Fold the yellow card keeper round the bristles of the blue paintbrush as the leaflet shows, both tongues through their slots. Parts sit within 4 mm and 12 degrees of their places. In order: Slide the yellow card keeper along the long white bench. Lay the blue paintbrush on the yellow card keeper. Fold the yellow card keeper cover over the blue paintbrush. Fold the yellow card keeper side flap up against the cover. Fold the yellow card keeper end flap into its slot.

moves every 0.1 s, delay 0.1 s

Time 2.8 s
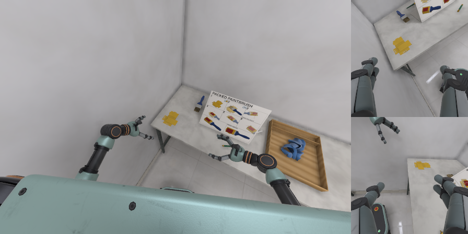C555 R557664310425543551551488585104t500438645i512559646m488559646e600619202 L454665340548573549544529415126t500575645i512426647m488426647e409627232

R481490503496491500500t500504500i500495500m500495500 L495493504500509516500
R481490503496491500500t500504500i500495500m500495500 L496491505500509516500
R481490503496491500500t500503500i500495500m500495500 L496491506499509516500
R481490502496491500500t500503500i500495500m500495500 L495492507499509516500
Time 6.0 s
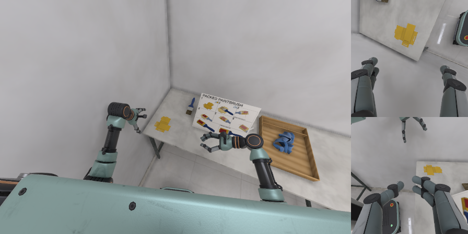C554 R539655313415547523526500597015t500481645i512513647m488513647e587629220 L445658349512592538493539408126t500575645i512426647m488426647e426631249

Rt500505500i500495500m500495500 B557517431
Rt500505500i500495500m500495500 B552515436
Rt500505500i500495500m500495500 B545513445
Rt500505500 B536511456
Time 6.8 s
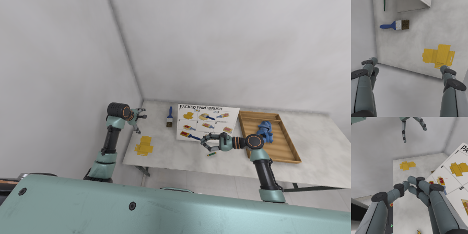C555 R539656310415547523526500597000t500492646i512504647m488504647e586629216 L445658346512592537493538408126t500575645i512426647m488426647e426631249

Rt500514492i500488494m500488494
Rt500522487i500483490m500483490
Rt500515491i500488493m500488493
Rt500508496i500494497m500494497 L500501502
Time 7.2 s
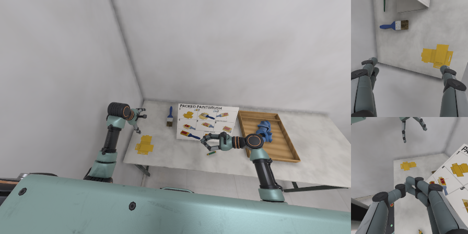C555 R539656312415547523526500597000t500497643i512500645m488500645e586629220 L445658348512592538493539408126t500575645i512426647m488426647e426631252

Rt500501500i500499500m500499500
Rt500498501i500502501m500502501
Rt500498500
hold
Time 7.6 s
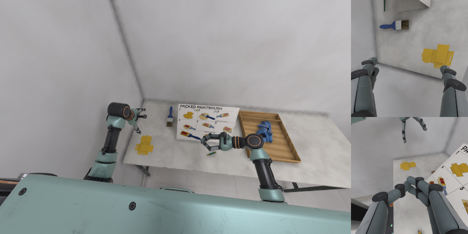C555 R539656312415547523526500597000t500494644i512502646m488502646e586629219 L445658348512592538493539408126t500575645i512426647m488426647e426631251

R500503500e499503502 L500503500e501503501
R500508501e499509502 L500508501e501508501
R500513500e500515501 L500514500e500515501
R500518499e500520500 L500518499e500519500
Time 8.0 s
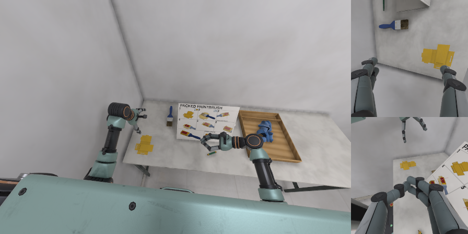C555 R539656312415547523526500597000t500494644i512503646m488503646e586628219 L445658348512592538493539408126t500575645i512426647m488426647e426630251

R500523498e499521500 L500523498e501521499
R499524498i500499500m500499500e498521500 L500524498e501521499
R499523499t500501501e498521501 L499523499e501521499
R500519499e500520501 L499519499e500520501
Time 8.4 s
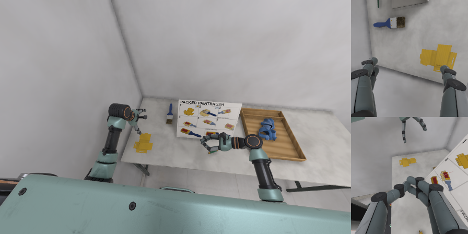C555 R539657312415547523526500597000t500494644i512502646m488502646e585628219 L445660348512592538493539408126t500575645i512426647m488426647e426630251

R500519499t500501500e500520501 L500518499e500520501
R500519499e500520501 L500519499e500520501
R500520499e500520501 L500520499e500520501
R500519499e500521501 L500519499e500520501
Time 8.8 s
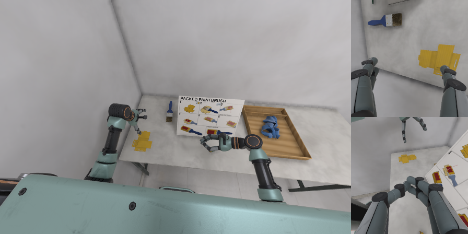C555 R539657312415547523526500597000t500494644i512502646m488502646e585628219 L445660348512592538493539408126t500575645i512426647m488426647e426630251

R500518499t500501500e500520501 L500518499e500520501
R500518499e500520501 L500518499e500520501
R500520499e499521501 L500520499e500520501
R500520499e500521501 L500519499e500521501
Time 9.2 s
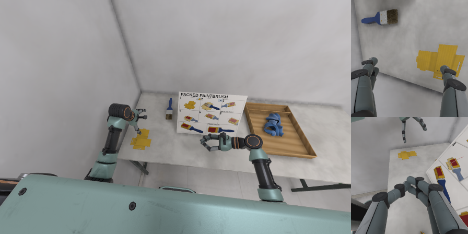C555 R539657312415547523526500597000t500494645i512502646m488502646e585628219 L445660348512592538493539408126t500575645i512426647m488426647e426630251

R500520499e500521501 L500520499e500521501
R500519499e500521501 L499519499e500520501
R500519499e500521501 L499519499e500520501
R500516499e501520501 L500516499e500520502
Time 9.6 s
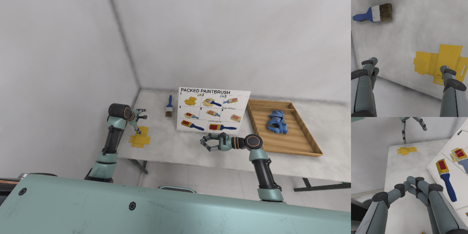C555 R539657312415547523526500597000t500494645i512502646m488502646e585628219 L445660348512592538493539408126t500575645i512426647m488426647e426630251

R499512499e502518501 L500512499e500518503
R499506499e501511501 L500506499e500511502
R500501499
hold
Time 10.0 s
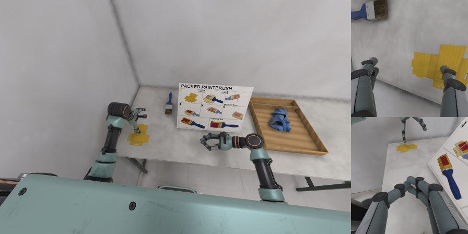C555 R539655312415547523526500597000t500494645i512502646m488502646e586629219 L445658348512592538493539408126t500575645i512426647m488426647e426631251

hold
hold
L499501500
L496508500500501500500
L493515500
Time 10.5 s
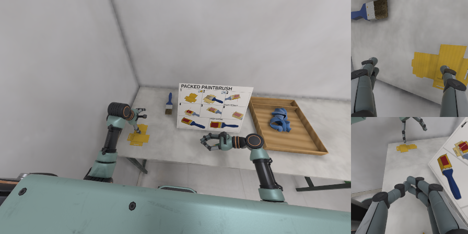C555 R539655312415547523526500597000t500494645i512502646m488502646e586629219 L445658348512592538493539408126t500575645i512426647m488426647e426631252

L493518500500501500500
L494517500
L497513500
L499509499
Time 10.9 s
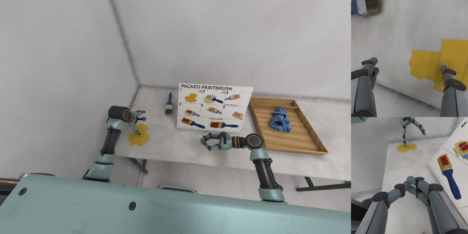C555 R539655312415547523526500597000t500494645i512502646m488502646e586629219 L442665348513592538491539408126t500575645i512426647m488426647e424631250

L500504499
L500503499
hold
L500503499501500500500
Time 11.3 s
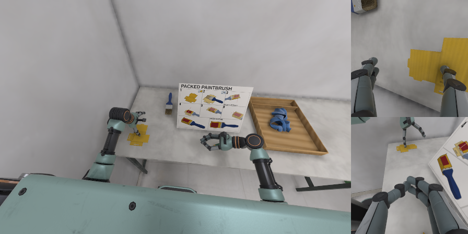C555 R539655312415547523526500597000t500494645i512502646m488502646e586629219 L442668349513592537491539408126t500575645i512426647m488426647e424631250

hold
hold
L509502500501501497500
L519501501501502494500
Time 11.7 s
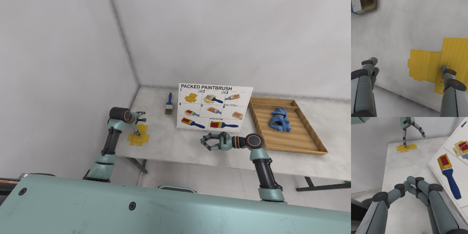C555 R539656312415547523526500597000t500494645i512502646m488502646e586629219 L442668349513592537491538408126t500575645i512426647m488426647e424631250

L527501503500503492500
L531502503500503492500
L532502503501503492500
L532502503501503491500t500498501
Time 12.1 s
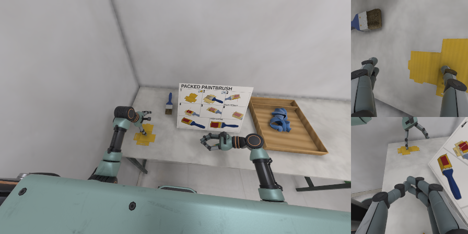C555 R539655312415547523526500597000t500494645i512502646m488502646e586629219 L454668350523591535490538408126t500577645i512426647m488426647e430631252

L532502503501503490500t500497501
L531502503500503491500
L532502504500503491500t500496502
L531502504501502492500
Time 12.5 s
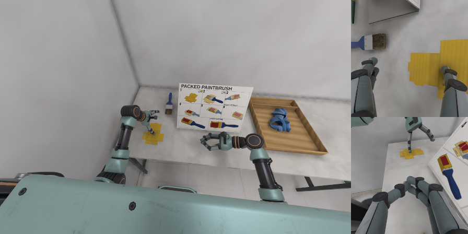C555 R539655312415547523526500597000t500494645i512502646m488502646e586629219 L467668352536588532490538408126t500576645i512426647m488426647e437632255

L526502502501502493500
L519502501501501494500t500496501
L512502501t500497501
L507502500502500498500
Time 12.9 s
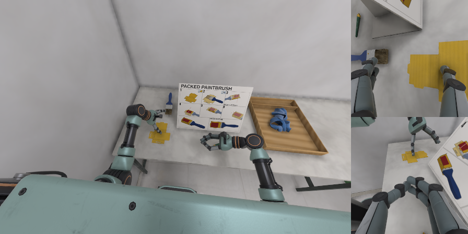C555 R539655312415547523526500597000t500494645i512502646m488502646e586629219 L477668353544584530491537408126t500575645i512426647m488426647e444631258

hold
L502502499
hold
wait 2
L500491499t500491500i500509500m500509500
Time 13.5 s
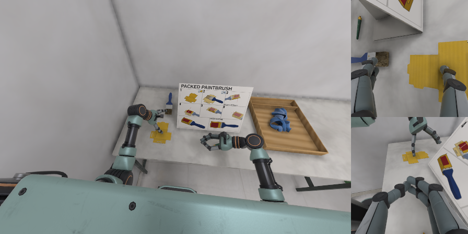C555 R539655312415547523526500597000t500494645i512502646m488502646e586629219 L478668353545584530490538408126t500575646i512426647m488426647e444631258

L500481500501498499500t500488500i500512500m500512500
L496479506500493498500t500490499i500511499m500511499
L491484511498487497500t500492499i500511499m500511499
L488491515497483497500t500494500i500512500m500512500
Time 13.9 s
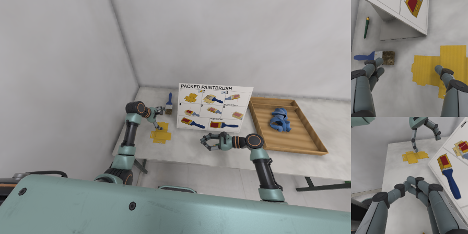C555 R539655312415547523526500597000t500494645i512502646m488502646e586629219 L476660356544583534501537407103t500561646i512441646m488441646e443631259

L488497516497482497500t500494500i500513500m500513500
L490500515497482497500t500494500i500506500m500506500
L492499515497482497500t500493500i500505500m500505500
L494499515497482497500t500492500i500503500m500503500
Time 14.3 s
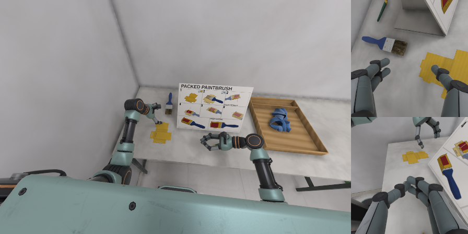C555 R539655312415547523526500597000t500494645i512502646m488502646e586629219 L472660362538583540525532409086t500554646i512451646m488451646e442630261

L495500515497482497500t500501500i500503500m500503500
L496500515497481497500t500493500i500511500m500511500
L498499515497481497500t500497499i500501500m500501500
L501499514497482497500t500497500i500501500m500501500
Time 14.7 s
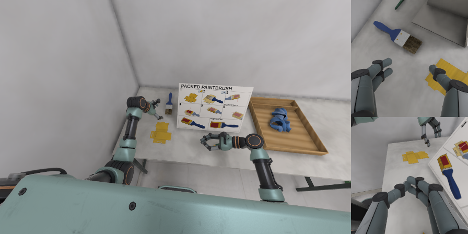C555 R539655312415547523526500597000t500494645i512502646m488502646e586629219 L470660369531584545550526418073t500548646i512458646m488458646e444629265

L502499515496482497500t500499500i500496500m500496500
L504500514496482498500
L505499514497482498500
L507499514497482497500
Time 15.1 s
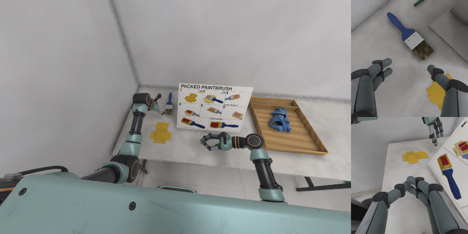C555 R539655312415547523526500597000t500494645i512502646m488502646e586629219 L471661376521586547572519433074t500547646i512455646m488455646e449626270

L509499513497482497500
L510499513497482497500
L512499514497482497500
L514499514497482497500
